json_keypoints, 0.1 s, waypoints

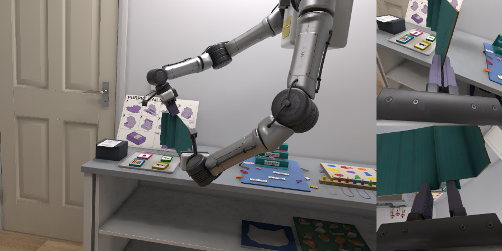R 515 -168 1012, -45 -21 -87, 42 -91 0, 26. L 381 173 920, 33 -94 0, -94 -33 0, 1. Base. Camera 232 1318 1250, 14 -97 -19, -99 -16 7
{"right": {"points": [569.7, -142.9, 1116.5, 505.9, -146.8, 1012.4, 524.9, -188.3, 1012.3]}, "left": {"points": [341.8, 286.0, 919.9, 371.3, 169.2, 920.4, 391.3, 176.2, 920.5]}, "base": [0.0, 0.0, 0.000]}

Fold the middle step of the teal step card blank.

{"right": {"points": [568.9, -141.4, 1116.7, 504.5, -144.7, 1012.5, 526.1, -189.5, 1012.4]}, "left": {"points": [341.9, 286.3, 920.0, 372.2, 169.8, 920.6, 391.1, 176.4, 920.7]}, "base": [0.1, 0.0, 0.000]}
